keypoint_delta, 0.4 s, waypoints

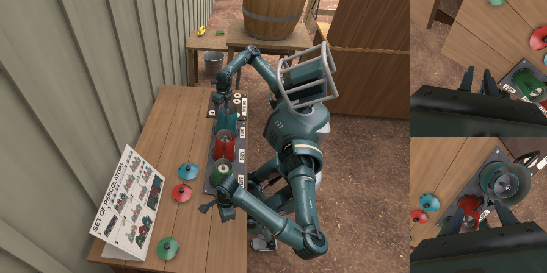R 91 863 1038, 0 100 0, 68 0 74, 69. L 69 881 426, -1 100 0, -25 0 97, 24. Base. Camera 1103, 0 72 69, 100 0 0

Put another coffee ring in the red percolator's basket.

R476531643500500502500499502 L500500500499500504501500496 B500500500
